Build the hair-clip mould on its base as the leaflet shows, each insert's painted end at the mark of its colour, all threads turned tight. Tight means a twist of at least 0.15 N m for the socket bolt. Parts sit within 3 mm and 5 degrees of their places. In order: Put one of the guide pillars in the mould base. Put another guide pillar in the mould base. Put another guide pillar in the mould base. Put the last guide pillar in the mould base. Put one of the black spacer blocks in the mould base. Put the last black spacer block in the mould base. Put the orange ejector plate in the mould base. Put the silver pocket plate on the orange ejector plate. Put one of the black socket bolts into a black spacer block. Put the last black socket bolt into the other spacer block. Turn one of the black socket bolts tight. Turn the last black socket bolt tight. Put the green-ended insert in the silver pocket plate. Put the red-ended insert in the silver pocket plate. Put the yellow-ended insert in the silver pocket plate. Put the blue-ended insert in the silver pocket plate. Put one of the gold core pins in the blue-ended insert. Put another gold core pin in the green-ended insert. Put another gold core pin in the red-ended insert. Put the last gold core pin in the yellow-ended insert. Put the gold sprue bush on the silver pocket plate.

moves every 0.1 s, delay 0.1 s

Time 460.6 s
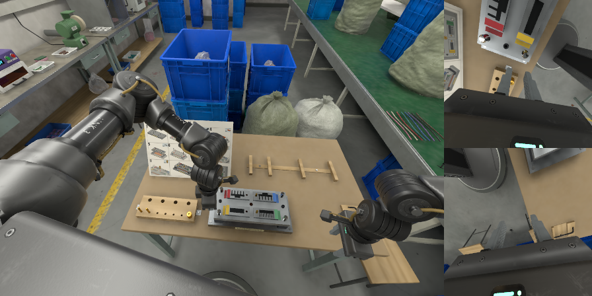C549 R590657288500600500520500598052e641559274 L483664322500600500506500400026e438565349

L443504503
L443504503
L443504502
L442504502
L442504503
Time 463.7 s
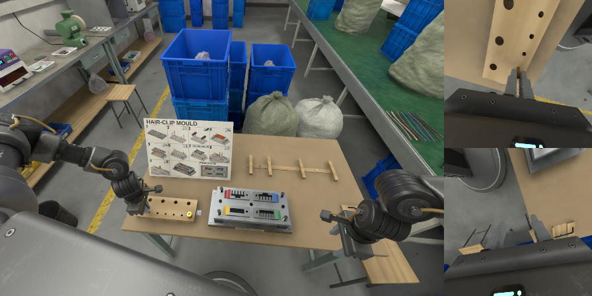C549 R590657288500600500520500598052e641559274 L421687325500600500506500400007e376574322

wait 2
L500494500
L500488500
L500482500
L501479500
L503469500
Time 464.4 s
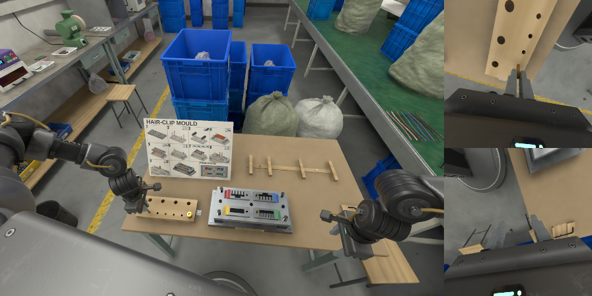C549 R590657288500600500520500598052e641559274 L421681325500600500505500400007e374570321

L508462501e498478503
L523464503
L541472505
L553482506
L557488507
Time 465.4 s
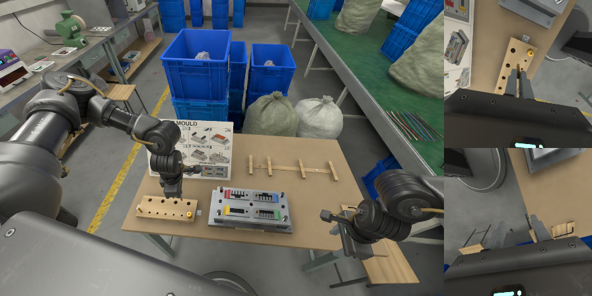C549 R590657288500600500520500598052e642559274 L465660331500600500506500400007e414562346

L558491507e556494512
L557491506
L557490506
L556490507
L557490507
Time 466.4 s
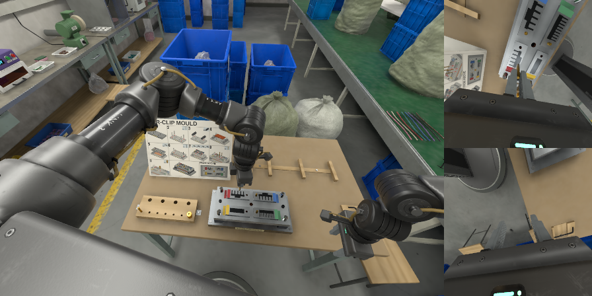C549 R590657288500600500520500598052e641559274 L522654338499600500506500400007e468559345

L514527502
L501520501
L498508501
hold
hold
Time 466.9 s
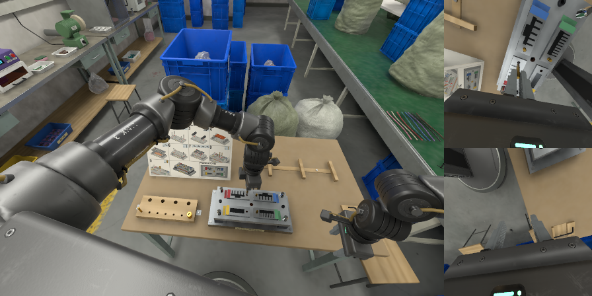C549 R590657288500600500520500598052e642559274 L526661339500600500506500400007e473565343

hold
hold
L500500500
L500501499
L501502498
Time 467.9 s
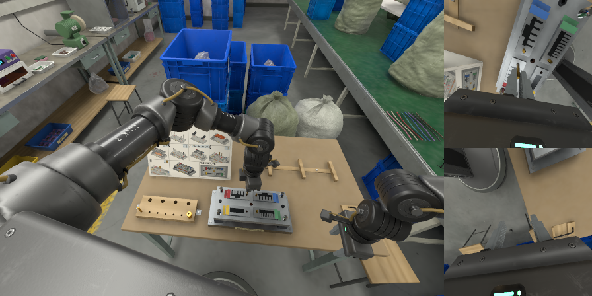C549 R590657288500600500520500598052e641559274 L526664338500600500505500400007e473567342

L500506500
L500506500
L500506500
L500505500
L500505500
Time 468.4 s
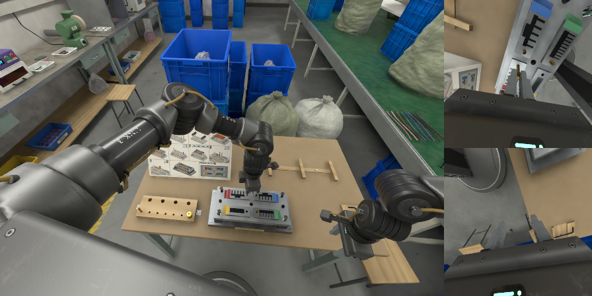C549 R590657288500600500520500598052e641559274 L526667339500600500506500400007e474569342

L500506500
L499506500
L499506500
L500506500
L500506500
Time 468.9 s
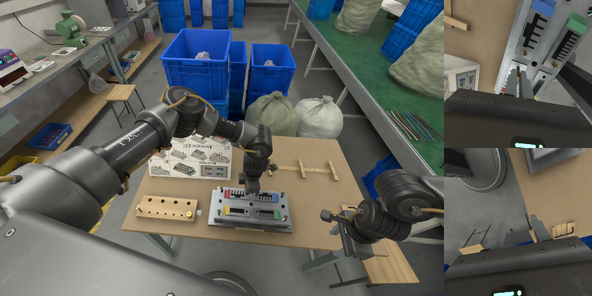C549 R590657288500600500520500598052e641559274 L526671339500600500506500400007e474571341

L500505500
L500505500
L500506499
L500506499
L500506500
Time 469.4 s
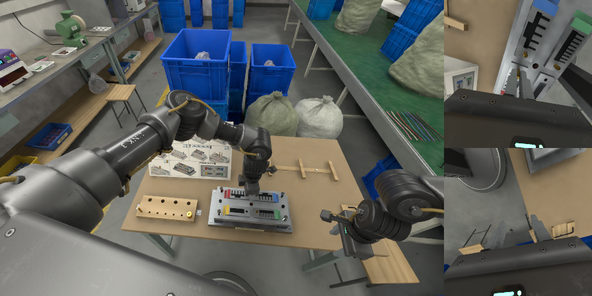C549 R590657288500600500520500598052e641559274 L526674339500600500506500400007e474573341

L500506500
L499506500
L499505500
L500505500
hold
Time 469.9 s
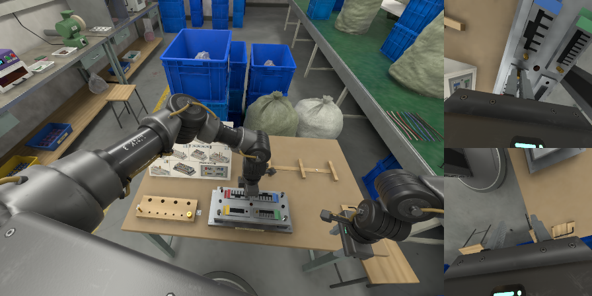C549 R590657288500600500520500598052e641559274 L526677339500600500506500400007e475575340

hold
hold
L500501500500500500519
hold
hold
hold
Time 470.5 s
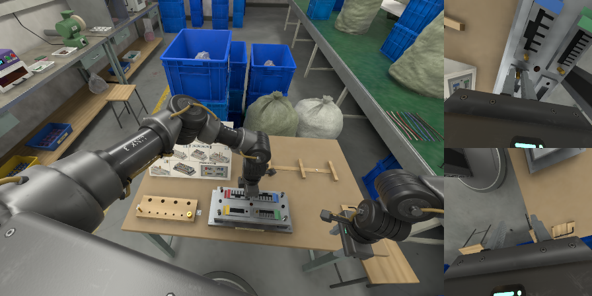C549 R590657288500600500520500598052e641559274 L526677339500600500506500400026e475575340

hold
hold
L499490500
L499472500
L490462499e487471511
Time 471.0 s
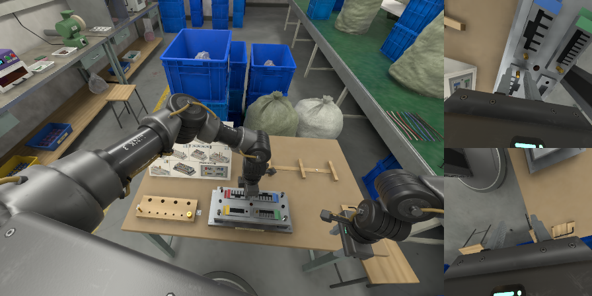C549 R590657288500600500520500598052e641559274 L526672339500600500506500400026e474572341

L474465497e472472515
L457477496e459482516
L446491495e451493514
L442500495e448497511
L442505494499500500500e447499508
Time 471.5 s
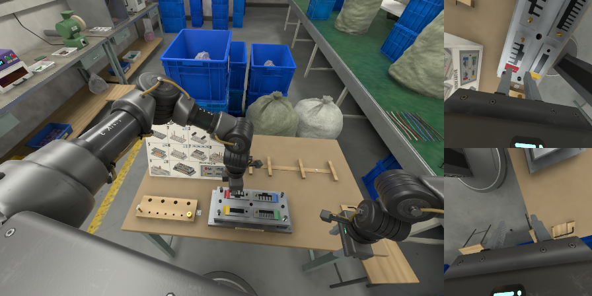C549 R590657288500600500520500598052e642559274 L505663336500600501506501400026e454564348

L443505494
L443504493
L441504493
L443503494
L442504494
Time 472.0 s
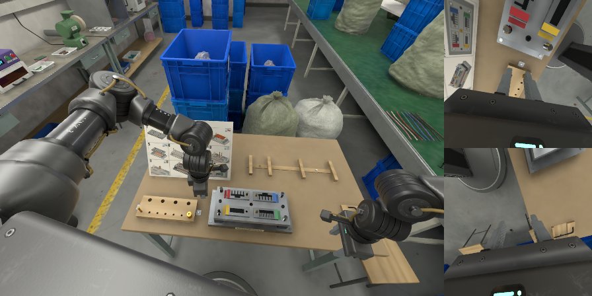C549 R590657288500600500520500598052e641559274 L475664333500600500506500400026e425564348

L443504494
L442504494
L442503494e442497478
L442503494e443495474
L443504494e445495470
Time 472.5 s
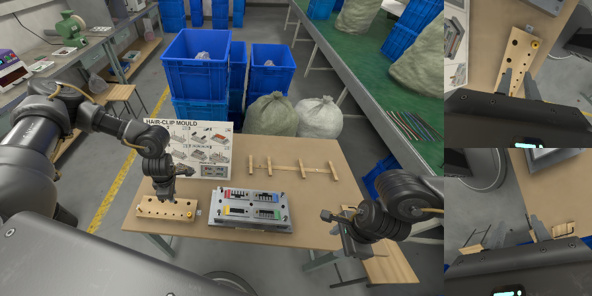C549 R590657288500600500520500598052e641559274 L445666330500600500505500400026e394564338

L443504494
L443504494
L445508494e449503455
L448516494
L460524496
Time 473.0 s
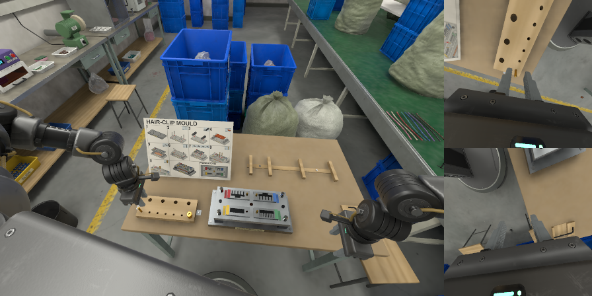C549 R590657288500600500520500598052e642559274 L417670326500600500506500400026e369564317

L479529499
L494525500
hold
L501503500
hold
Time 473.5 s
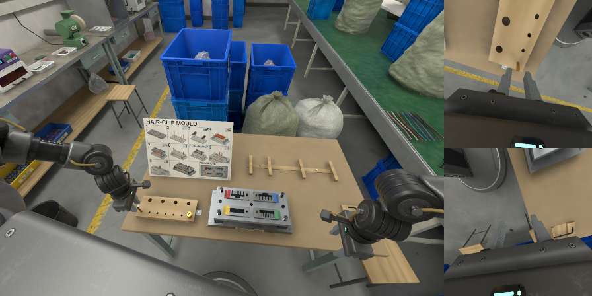C549 R590657288500600500520500598052e641559273 L411680326500600500505500400026e367568314

hold
hold
L501508501
L501516501
L501518500
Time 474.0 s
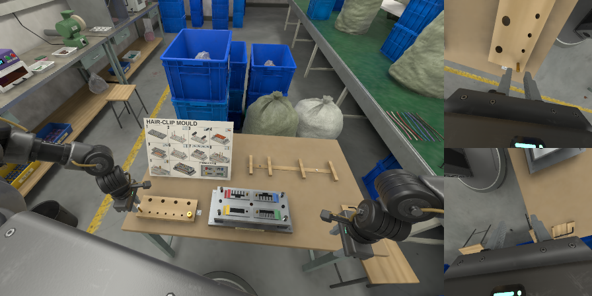C549 R590657288500600500520500598052e641559274 L412683326500600500506500400026e369569315

L500514500
L500507500
L500502500
hold
hold
L500500500500500500474
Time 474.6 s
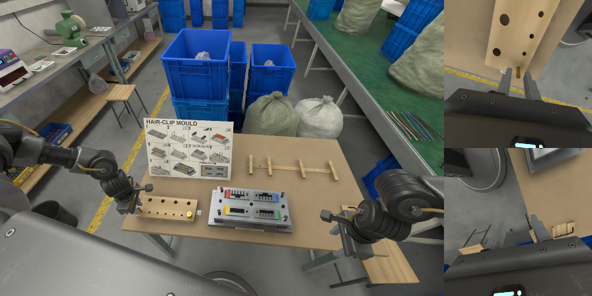C549 R590657288500600500520500598052e641559274 L412687326500600500506500400026e370572316

hold
hold
hold
hold
hold
hold
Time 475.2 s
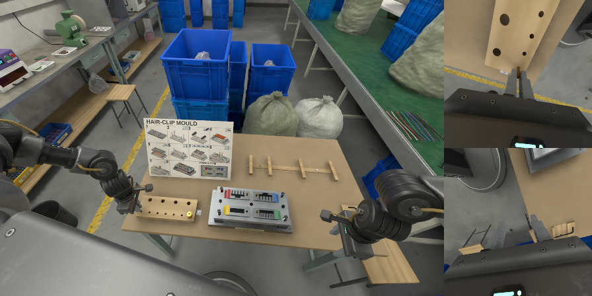C549 R590657288500600500520500598052e641559274 L411687326500600500506500400007e370572316

hold
L500494500
L500488500
L501483500
L501479499
L502470500
L507463500e494480498
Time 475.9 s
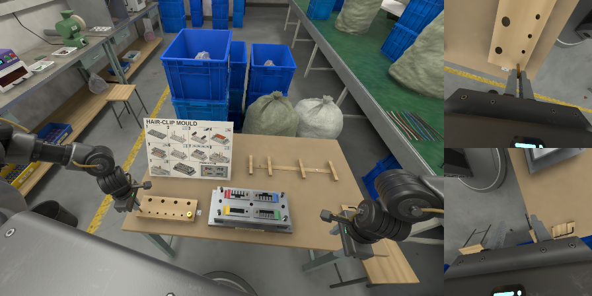C549 R590657288500600500520500598052e641559274 L412679326500600500505500400007e367567314

L523466499
L540473497
L551482497
L555488498
L556492498
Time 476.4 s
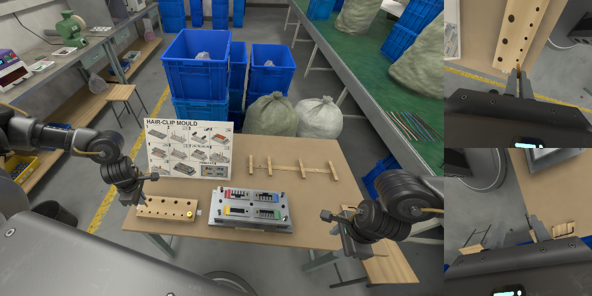C549 R590657288500600500520500598052e642559274 L429665325500600500506500400007e379564327

L555492497e557501539
L554491496e561498535
L555491496
L555492496
L556492497
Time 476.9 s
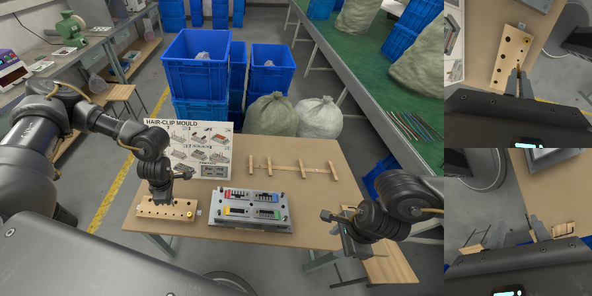C549 R590657288500600500520500598052e641559274 L457661324500600500505500400007e410564344

L555491497
L555491497
L555491497e559492507
L555491497
L555491496e558488499
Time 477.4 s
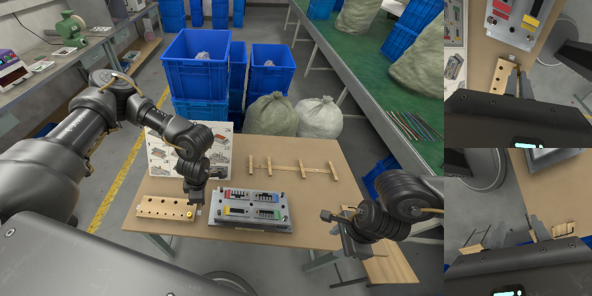C549 R590657288500600500520500598052e641559274 L486656323500600500506500400007e441562349

L555492497e557483496
L555491497e555486492
L554493497e548491490
L552501497
L546511497
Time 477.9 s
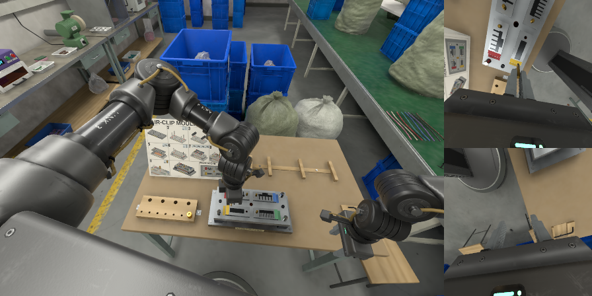C549 R590657288500600500520500598052e641559274 L514653321500600500506500400007e468557345

L529521498
L512525500
L502519501
hold
hold
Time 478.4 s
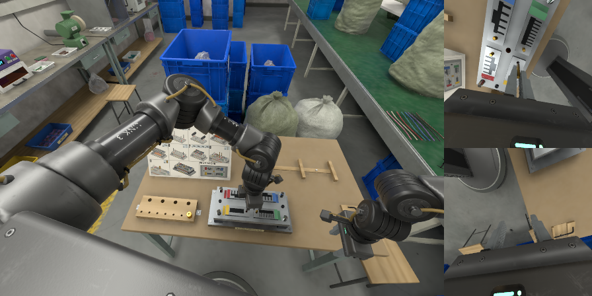C549 R590657288500600500520500598052e641559274 L525662321500600500506500400007e476564342

hold
hold
hold
hold
L499501499
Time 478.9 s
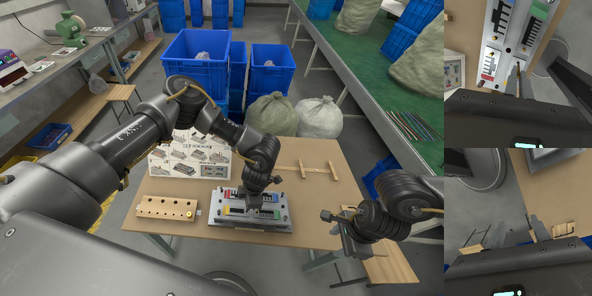C549 R590657288500600500520500598052e641559274 L525662321500600500506500400007e475564342

L500502499
L500504499
L500505500
L500506500
L500506500
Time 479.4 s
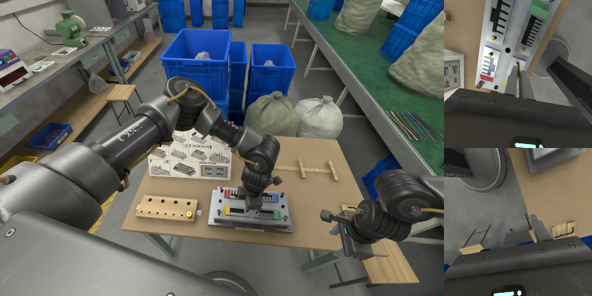C549 R590657288500600500520500598052e641559274 L525664321500600500506500400007e476565342

L500506500
L500506500
L499506500
L499506500
L499506500
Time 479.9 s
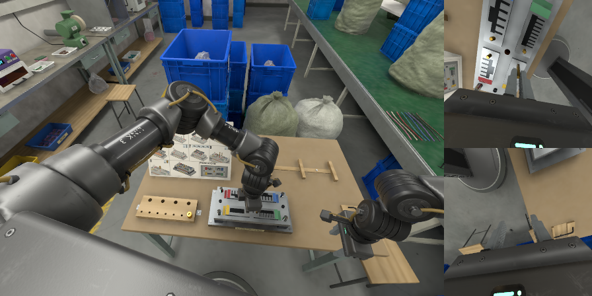C549 R590657288500600500520500598052e641559274 L525667321500600500505500400007e476568341

L500505500
L500505500
L500506500
L500506500
L500506500
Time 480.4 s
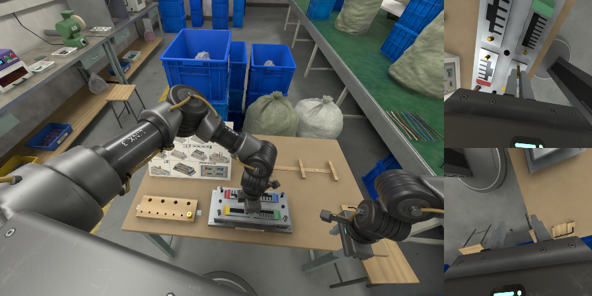C549 R590657288500600500520500598052e641559274 L525670321500600500506500400007e476570341

L500505500
L499506500
L499506500
L499506500
L500505500
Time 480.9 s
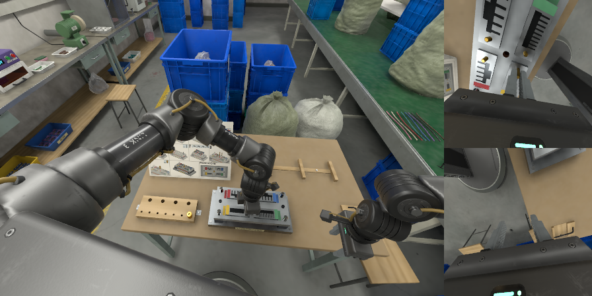C549 R590657288500600500520500598052e641559274 L525673321500600500506500400007e476572340

L500505500
L500506500
L500506500
L500506500
L500504500
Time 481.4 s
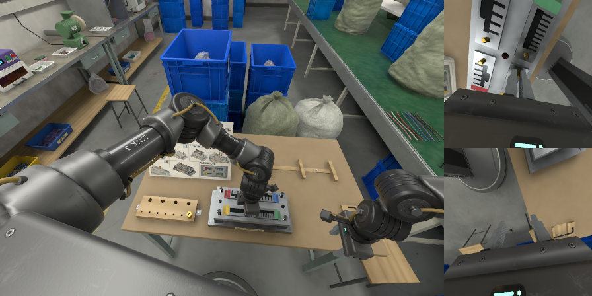C549 R590657288500600500520500598052e641559274 L525676321500600500506500400007e477575339

hold
hold
L499500500500500500531
hold
hold
hold
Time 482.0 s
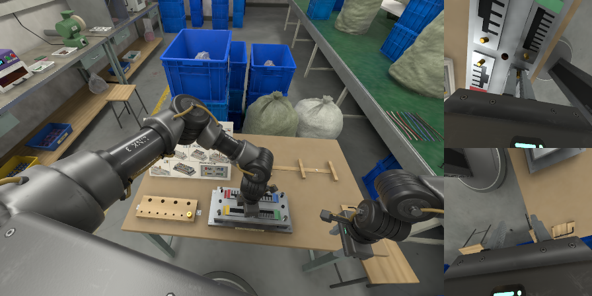C549 R590657288500600500520500598052e641559274 L524677321500600500506500400024e476575339

hold
hold
L500497500
L500483500
L498469500
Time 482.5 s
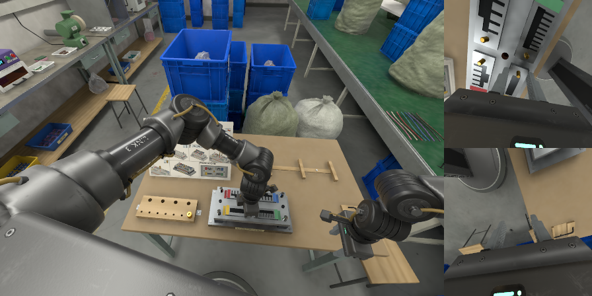C549 R590657288500600500520500598052e641559274 L524674321500600500505500400038e476573340

L485465500
L470472500
L457488501
L450502501
L446510502e456503510
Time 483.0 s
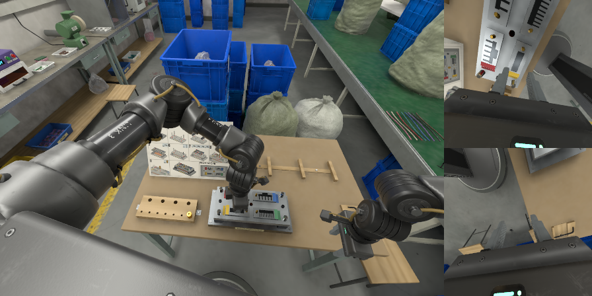C549 R590657288500600500520500598052e641559274 L509664321500600500506500400038e462566346

L447511502
L447511501
L448511500
L447511501
L448512501
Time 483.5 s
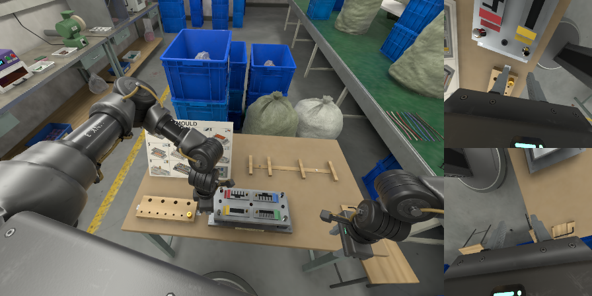C549 R590657288500600500520500598052e641559274 L482670321500600500506500400038e436569348

L453520501
L461528500
L477531501e478519492
L490528500e492518494
L499517500e500511497
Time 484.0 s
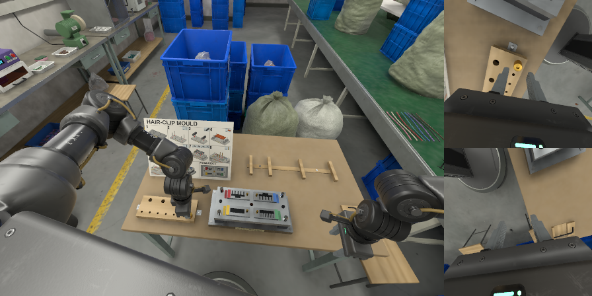C549 R590657288500600500520500598052e642559274 L466683322500600500505500400038e421577344

L500506500
hold
hold
hold
hold
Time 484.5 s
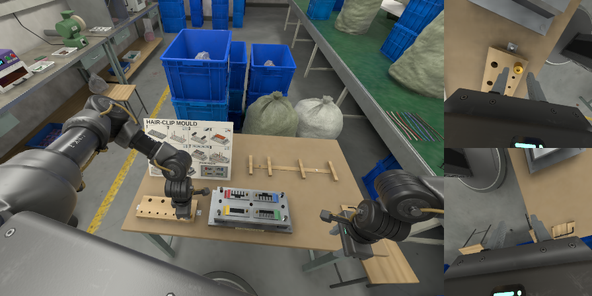C549 R590657288500600500520500598052e642559274 L465685322500600500506500400038e420578344

L501508500
L502515500
L501516500
L500512500e497512496
Le496509496
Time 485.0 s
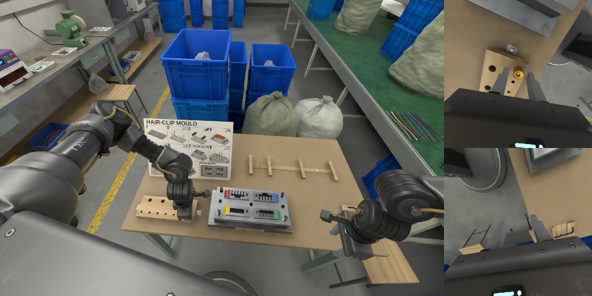C549 R590657288500600500520500598052e641559274 L466690322500600500506500400038e420583343

hold
hold
L500501500
hold
L500500500500500500462
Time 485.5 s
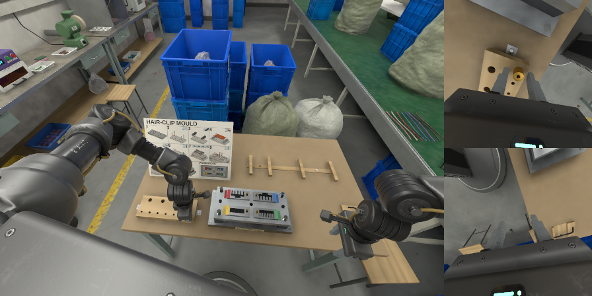C549 R590657288500600500520500598052e641559274 L465691322500600500506500400038e420584342

hold
hold
hold
hold
hold
